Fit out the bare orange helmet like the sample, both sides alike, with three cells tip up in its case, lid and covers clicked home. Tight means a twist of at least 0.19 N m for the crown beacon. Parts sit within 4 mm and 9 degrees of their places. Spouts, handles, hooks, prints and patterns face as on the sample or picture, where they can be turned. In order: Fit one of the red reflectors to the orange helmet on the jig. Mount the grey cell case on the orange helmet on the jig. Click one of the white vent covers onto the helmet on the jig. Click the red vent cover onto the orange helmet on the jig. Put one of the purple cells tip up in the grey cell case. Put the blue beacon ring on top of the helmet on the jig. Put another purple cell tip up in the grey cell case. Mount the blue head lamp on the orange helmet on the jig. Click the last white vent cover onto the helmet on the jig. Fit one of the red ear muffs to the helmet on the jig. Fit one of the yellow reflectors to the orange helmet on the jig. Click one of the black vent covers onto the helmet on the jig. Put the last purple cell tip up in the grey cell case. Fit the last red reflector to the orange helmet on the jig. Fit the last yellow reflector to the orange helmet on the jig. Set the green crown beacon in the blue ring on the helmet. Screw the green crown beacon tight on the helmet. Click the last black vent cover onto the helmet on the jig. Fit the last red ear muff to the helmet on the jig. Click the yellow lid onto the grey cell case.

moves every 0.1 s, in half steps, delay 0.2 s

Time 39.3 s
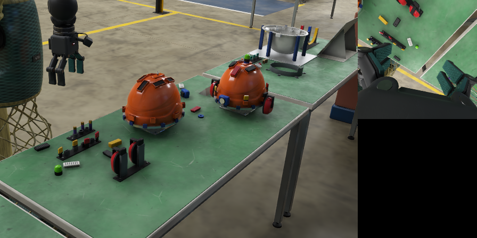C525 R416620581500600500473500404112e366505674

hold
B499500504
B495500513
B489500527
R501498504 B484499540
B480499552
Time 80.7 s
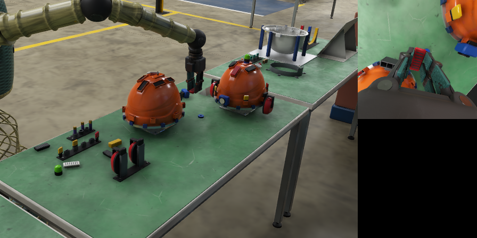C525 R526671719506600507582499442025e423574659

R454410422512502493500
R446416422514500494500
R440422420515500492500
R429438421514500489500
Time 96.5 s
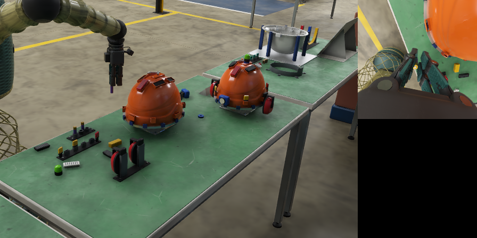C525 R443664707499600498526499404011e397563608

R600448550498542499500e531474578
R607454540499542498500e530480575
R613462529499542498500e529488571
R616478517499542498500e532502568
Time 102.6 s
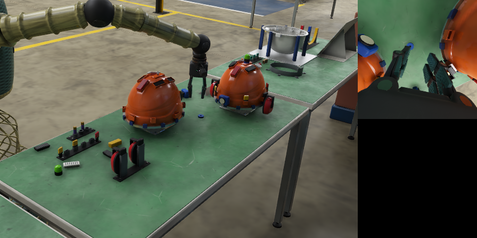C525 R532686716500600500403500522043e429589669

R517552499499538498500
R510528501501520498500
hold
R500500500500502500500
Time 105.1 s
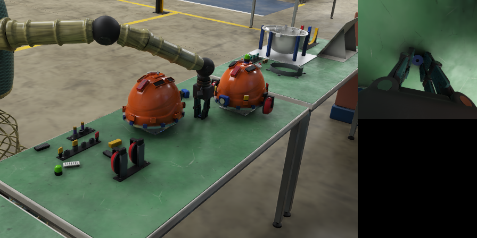C525 R537707716501600500414500552024e432604677

R487448494500492500500
R478426491500486500500e486434463
R470410487500480500500e482424453
R463396485500474500500e476414447
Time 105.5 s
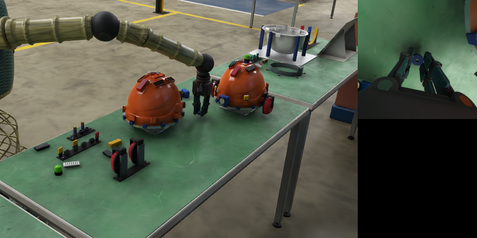C525 R535699715501600500412501548024e430594672

R458388481499472502500e470412445
R454388480499472502500e466416446
R454388480499470502500e464422446
R450392479499466502500e460430443
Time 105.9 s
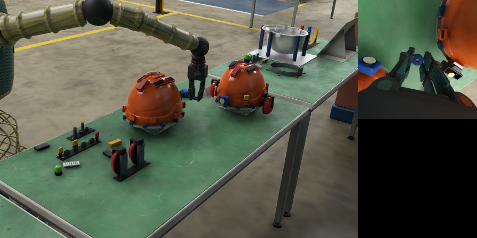C525 R527677711502600500405501530024e424575660

R444394477499462502500e455432439
R435406473499456502500e454442430
R426416468499450502500e448446420
R413428462499442502500e443454410
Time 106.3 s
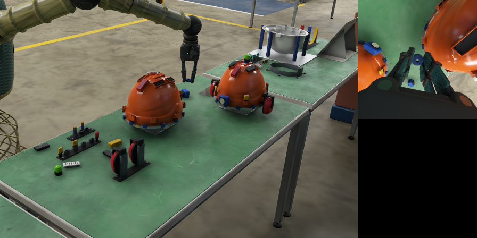C525 R516654706502600500400502505024e414560646

R408442459499438502500e442468406
R411462462499442502500e447484412
R420480466499446504500e456496423
R437498473499458504500e467504441
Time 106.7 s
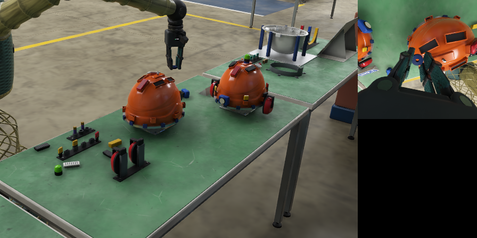C525 R498640698502600501407502463024e402552626

R459510482499472502500e482508461
R478516491499484502500
R492512500
R498508501
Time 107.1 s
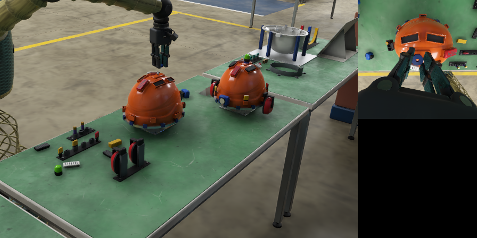C525 R486640693501600501421501439024e397554616

hold
hold
hold
R501504502
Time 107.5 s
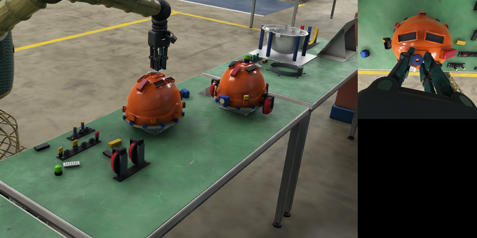C525 R485642693500600500422500438024e397554616

R501508502
R499512502499500498500
R498512499
R498512499
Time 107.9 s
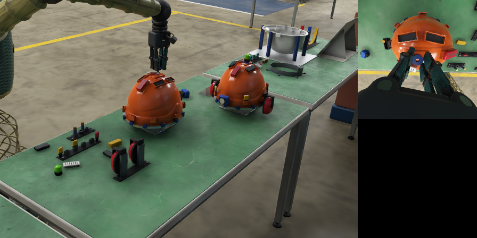C525 R486643693500600500421500438024e397554617

R500514500
R499514502
R499514502
R499512502
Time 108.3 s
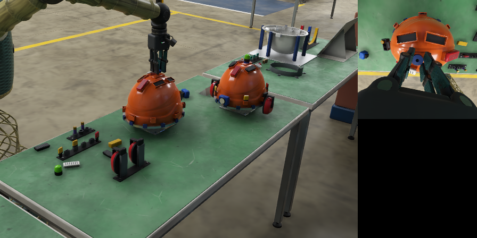C525 R486646693501600500421501438024e398555617

R498512501e505510497
hold
hold
R500500500
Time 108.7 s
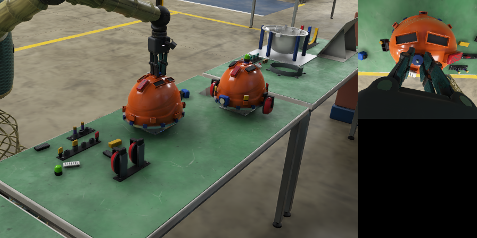C525 R485649693501600500421501438024e399556617

hold
R499500502500500500514
hold
hold
hold
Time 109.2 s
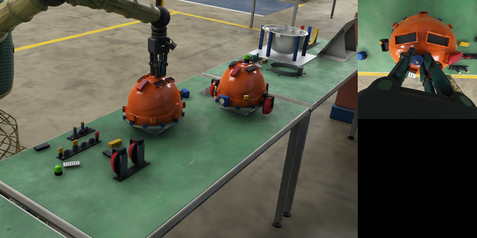C525 R486649693501600500421501438030e399556617

hold
R500494500
R498484499
R498472501500498500500
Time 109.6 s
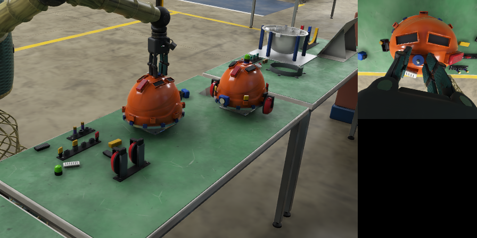C525 R486649693501600500422501438038e399556617

R494462500500496500500
R481458494500486500500
R462460487500474500491e473498463
R438478478499456502500e467512442
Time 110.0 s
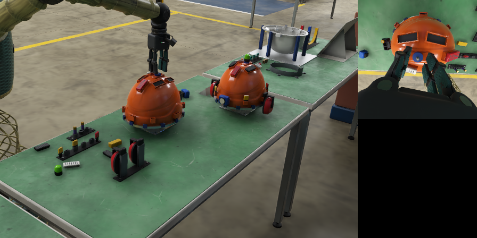C525 R485643693501600500423501436038e396553615

R419496472499440502500e459522428
R407520469500430500500e455536418
R399538467500426500500e454548416
R397554466499424502500e457558419
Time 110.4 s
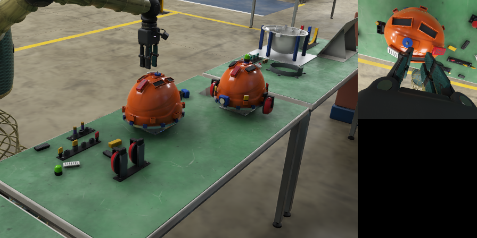C525 R470640687501600500451501413029e387558600

R401568467499426502500e462568424
R407578469499430502500e464574429
R407582469499432502500e465578436
R409582469499434502500e463582439
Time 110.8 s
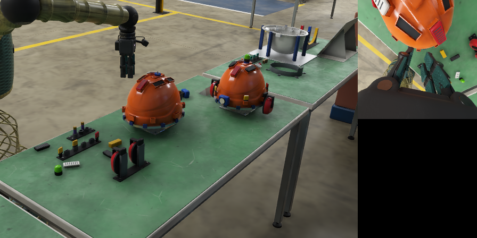C525 R449652680501600500505500400029e378572583

R409584469498434501500e461588441
R409584469499434502500
R413582470499436502500
R420574473500440500500
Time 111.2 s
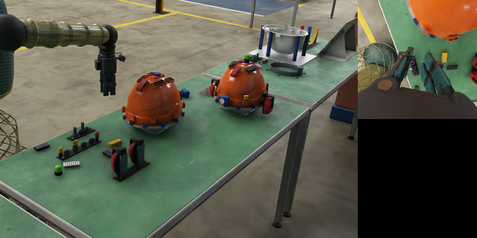C525 R430671673501600500552499415029e369591569

R431562478500450500500
R452544486499464502500
R471526492498478501500
R487512496
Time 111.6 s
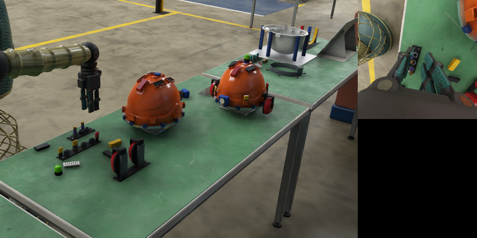C525 R414686667500600500582500443029e359612561

R494502498500498500500
hold
hold
R499508502
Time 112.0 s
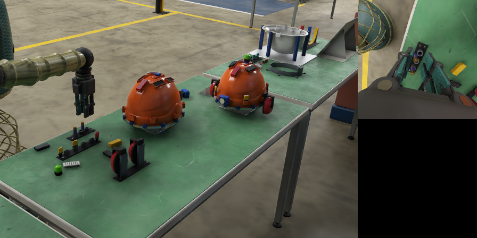C525 R411688666500600500586500449029e357615560

R499516502
R499526502
R499530502
R499530502
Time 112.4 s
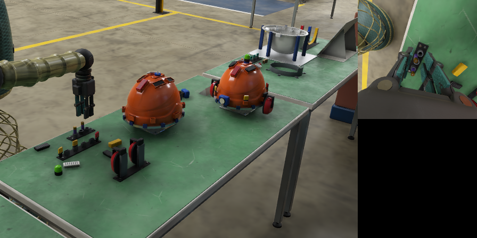C525 R411691666500600500586500448029e358614560

R499524502
R498516499
R498508499
hold
